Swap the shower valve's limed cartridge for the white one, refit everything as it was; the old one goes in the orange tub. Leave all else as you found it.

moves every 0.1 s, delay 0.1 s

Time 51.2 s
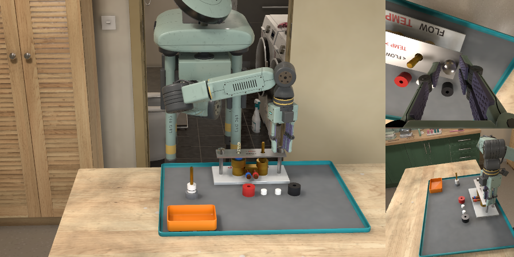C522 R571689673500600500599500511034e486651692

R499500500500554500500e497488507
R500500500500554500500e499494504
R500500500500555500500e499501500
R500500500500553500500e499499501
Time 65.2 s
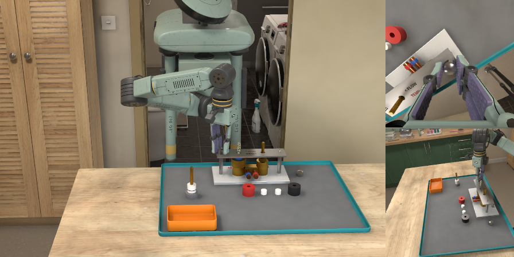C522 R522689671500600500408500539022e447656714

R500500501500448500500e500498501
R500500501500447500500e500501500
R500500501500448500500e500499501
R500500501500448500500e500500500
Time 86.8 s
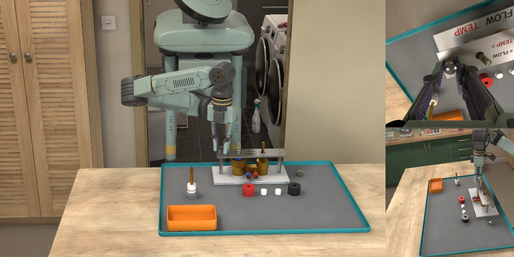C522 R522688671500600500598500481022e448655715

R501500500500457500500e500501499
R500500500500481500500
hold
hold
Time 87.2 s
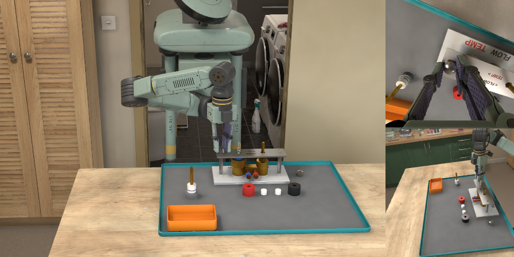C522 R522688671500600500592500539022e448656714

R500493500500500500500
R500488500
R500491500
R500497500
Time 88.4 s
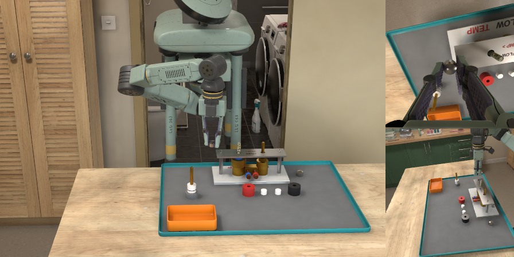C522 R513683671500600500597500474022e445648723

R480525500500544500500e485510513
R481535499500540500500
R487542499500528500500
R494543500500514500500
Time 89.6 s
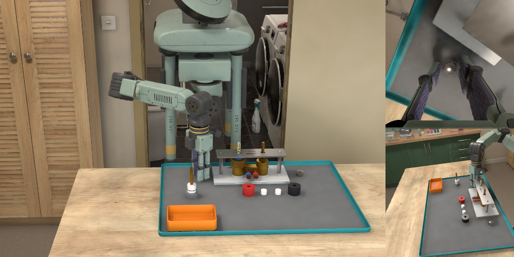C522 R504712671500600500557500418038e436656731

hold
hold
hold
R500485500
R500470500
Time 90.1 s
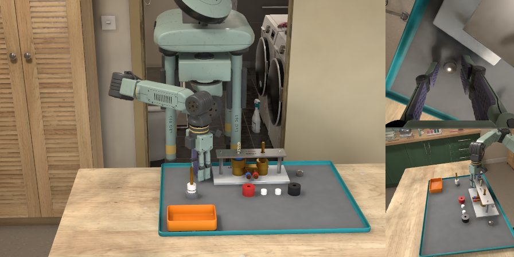C522 R504711671500600500557500418040e436656731

R500460500
R503455500500501500500
R512454500500504500500e512489490
R521458501500508500535e516488485
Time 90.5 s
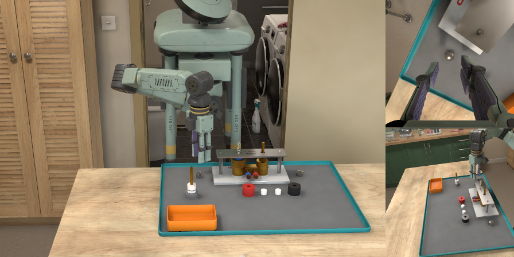C522 R505692671500600500555500417040e439649732

R532468501500513500500e522487479
R541475501500516500500e526488475
R546483502500517500500e528492472
R547490502500518500500e530495471
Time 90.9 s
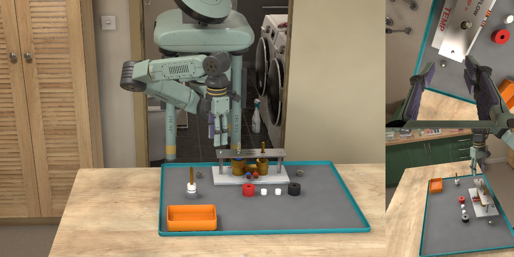C522 R523678672500600500534500406062e451643720

R548496502500519500500e531500469
R547500502500518500500e531499473
R539507501500515500500e525505476
R528511501500511499500e517509481
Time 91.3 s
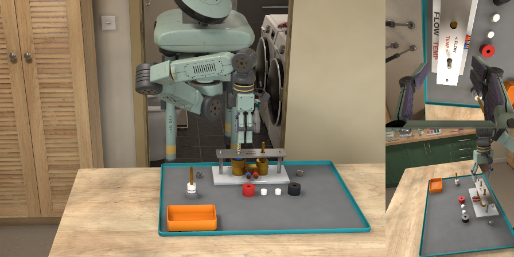C522 R541677672499600500511500401075e461642710

R515508501500506499500e508506491
hold
R500500500
hold
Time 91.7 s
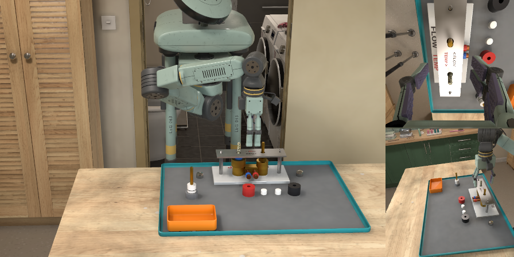C522 R546680672500600500503500400075e466645705

hold
hold
R500514500
R500527500500500500490
R500527500
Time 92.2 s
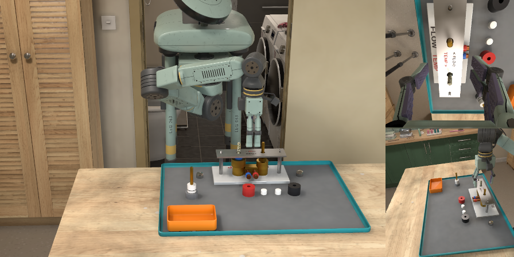C522 R546682672500600500503500400075e466646705

R500518500
R500510500
hold
hold
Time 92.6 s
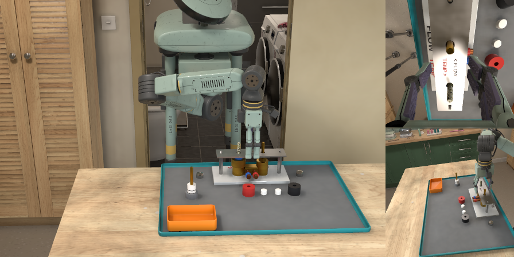C522 R546691672500600500503500400065e464649704

R500500500500500500460
R500500500500500500460
R500500500500500500460
R500500500500500500460
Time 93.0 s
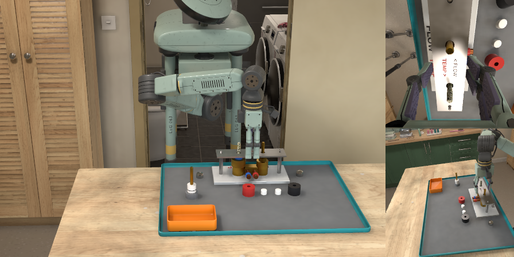C522 R546691672500600500503500400057e464650704

R500500500500500500490
R500500500500500500490
R500500500500500500490
hold
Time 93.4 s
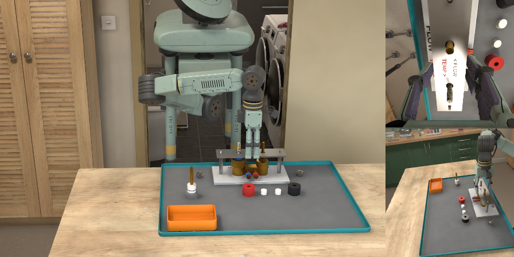C522 R546691672500600500503500400057e464650704

hold
hold
R500495500
R500489500
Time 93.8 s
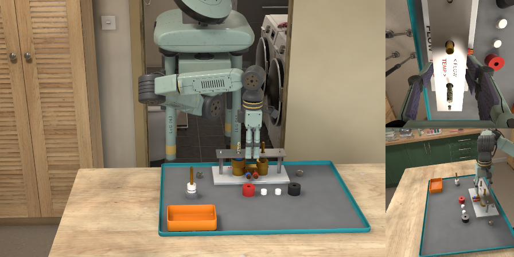C522 R546691672500600500503500400057e464649704

R500482500
R500476500
R500475501
R500479500
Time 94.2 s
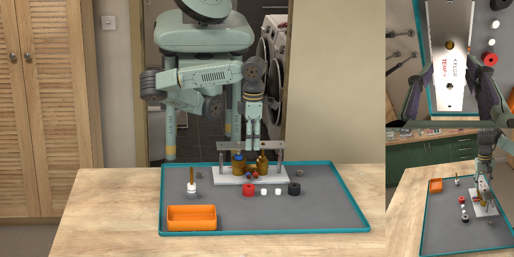C522 R546682672500600500503500400057e465646704

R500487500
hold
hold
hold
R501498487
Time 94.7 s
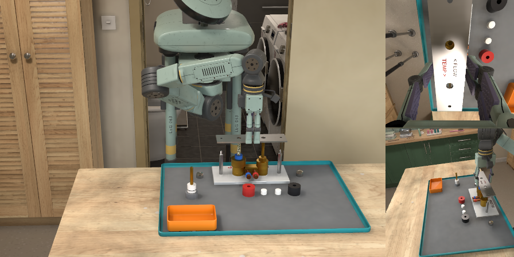C522 R546678672500600500503500400057e467644705

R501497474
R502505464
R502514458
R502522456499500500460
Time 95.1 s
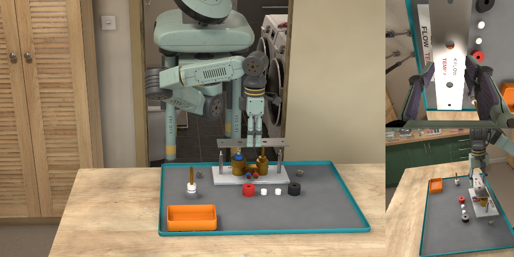C522 R547678662500600501503501400046e471645702

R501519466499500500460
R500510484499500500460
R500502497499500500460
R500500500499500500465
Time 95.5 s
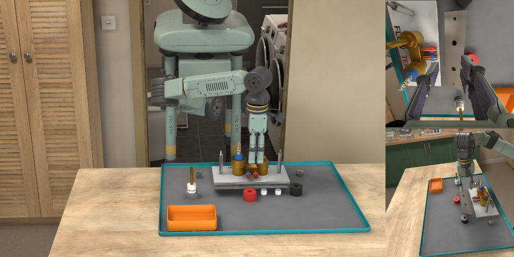C522 R547685649500600501503501400031e475650697

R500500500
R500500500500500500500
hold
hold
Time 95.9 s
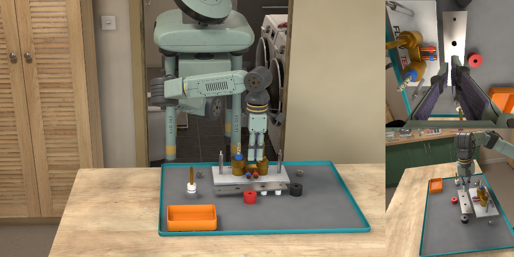C522 R547685649500600500503500400000e475650697

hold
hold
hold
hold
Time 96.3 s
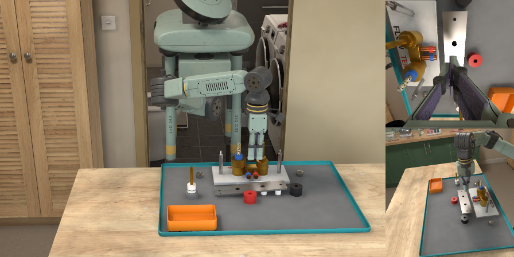C522 R547685649500600500503500400000e475650697

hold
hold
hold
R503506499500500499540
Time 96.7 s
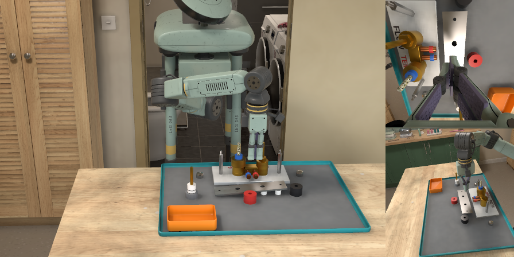C522 R547685649500600500503500400000e475650697

R507513498499499498540
R509516498499499498540
R508515498499500498540
R508514499499500498540
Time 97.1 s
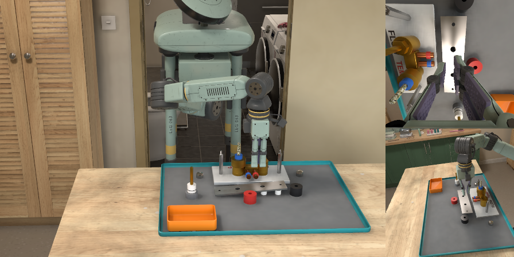C522 R550691648503600499503499400022e475653695

R508514498499499498540
R508515498499499497536
R508515498
R508514498499500498500
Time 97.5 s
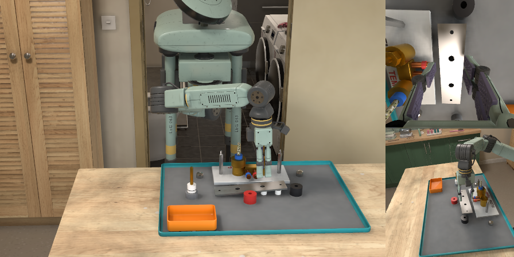C522 R553697647506600498504498400054e474656694

R508513498499499498500
R504508499
hold
R500500500
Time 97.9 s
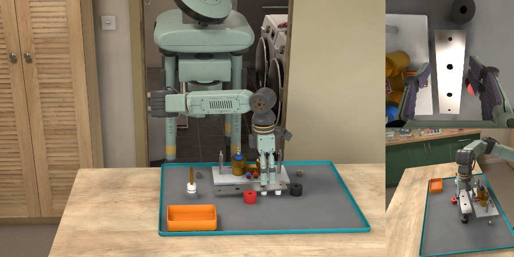C522 R556701647508600497505497400067e475659693

R500500500
R500502500
R501509500
R501516499
R501516499500501499500
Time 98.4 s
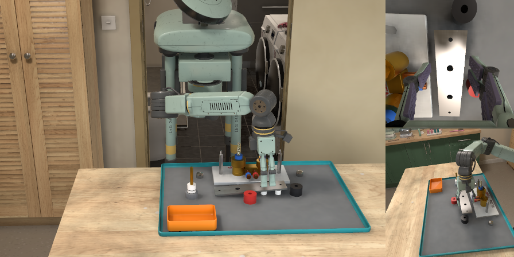C522 R556704647508600497505497400067e475660693

R501513499
R501507500500500500500
hold
hold
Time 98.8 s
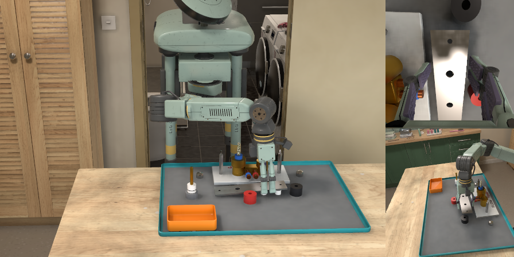C522 R557709646508600497504497400067e474662692

R500500500500500500460
R500500500500500500460
R500500500500500500460
R500500500500500500460
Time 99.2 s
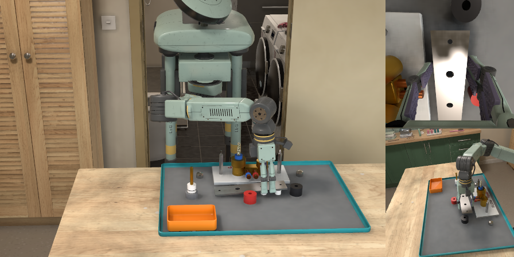C522 R557709646508600497504497400058e474662692

R500500500500500500490
R500500500500500500490
R500500500500500500490
hold
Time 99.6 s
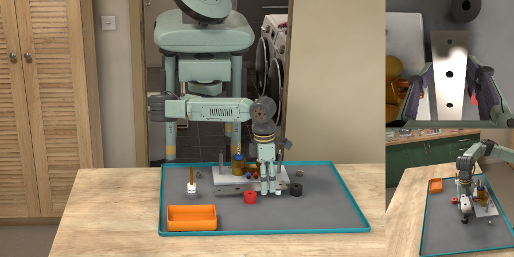C522 R557709646508600497504497400057e474662692

hold
hold
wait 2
R500495499500500501500
R500489499501501502500
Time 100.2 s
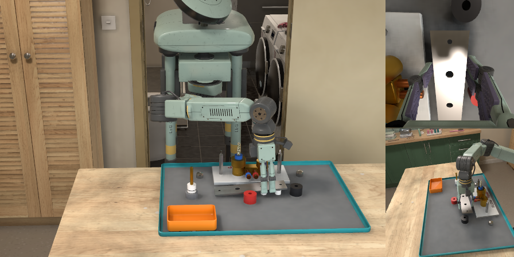C522 R557709646508600497504497400057e474662692

R501485498502501505500
R502484497502502507500
R502490498501501505500
R500496499
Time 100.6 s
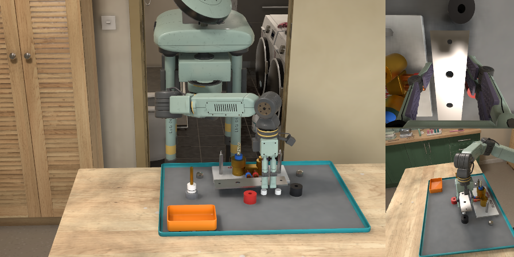C522 R557703645502600500503499400057e479658691

hold
hold
R503497488501505503500
R506495474501511505500
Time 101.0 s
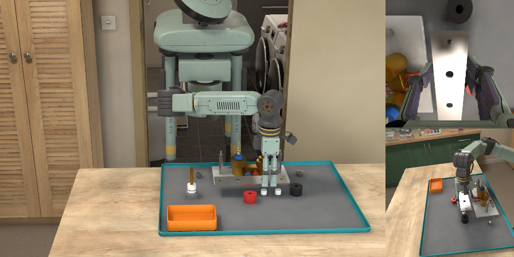C522 R557702644500600500502500400057e483657690

R508495469501512506500
R508497467500513507500
R510504469501514509500
R511513474501514510500
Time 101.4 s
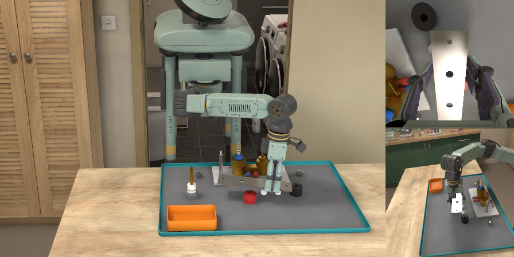C522 R560701632492600503485502401057e496656687

R509517481501511509500
R506515489500507506500
R503511495500503504500
R501509498500501501517
